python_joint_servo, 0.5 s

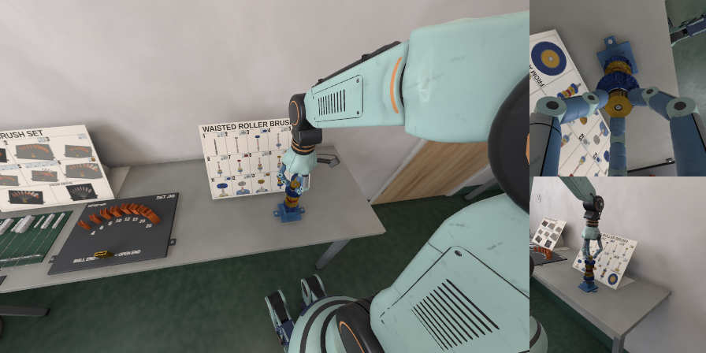R joints 5 -5 119 1 56 -123, 340 -29 185, -1 0 -100, -47 89 0, 25, tips 0 -20 145, 19 11 146, -17 10 145. Torso joints 189. Base. Camera 50 183 634, 60 -22 -77, -35 -94 0
arm.servo_j([0.086, -0.086, 2.078, 0.017, 0.970, -2.149])
arm.gripper.move(0.025)
arm.move_thumb(0.000, -0.020, 0.145)
arm.move_index(0.019, 0.011, 0.146)
arm.move_middle(-0.017, 0.010, 0.145)
torso.move(0.189)
base.move(0.000, 0.000, 0.000)

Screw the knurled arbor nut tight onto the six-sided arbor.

arm.servo_j([0.087, -0.084, 2.077, 0.018, 0.974, -1.048])
arm.gripper.move(0.010)
arm.move_thumb(0.000, -0.010, 0.141)
arm.move_index(0.003, 0.002, 0.138)
arm.move_middle(-0.003, 0.001, 0.138)
